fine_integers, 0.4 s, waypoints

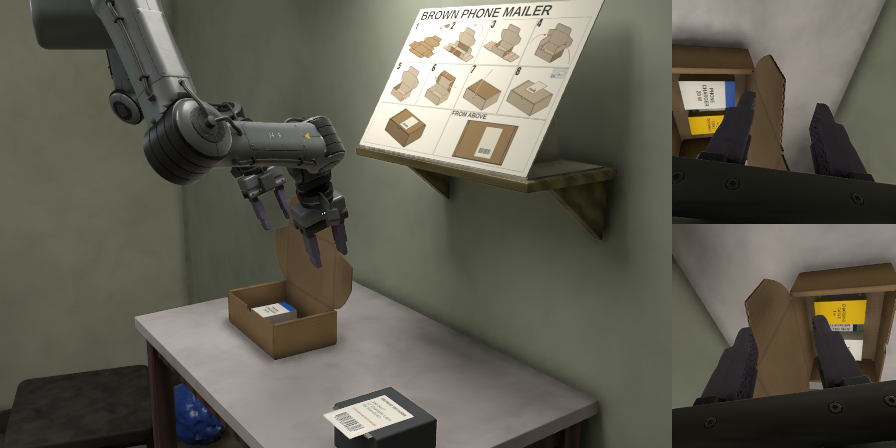R 407 -136 215, 25 24 -94, -93 -22 -30, 50. L 362 159 215, 34 -9 -93, 92 25 31, 50. Base. Camera 66 -1388 616, 26 93 -25, 96 -27 0
40684,-13616,21475,-22095,17065,-709,4994,36204,15863,21511,17340,22012,2093,4979,0,0,0

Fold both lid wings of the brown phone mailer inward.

43977,-12968,21507,-22193,16878,-698,4994,36184,15899,21515,17338,22065,1950,4979,38,-11,2
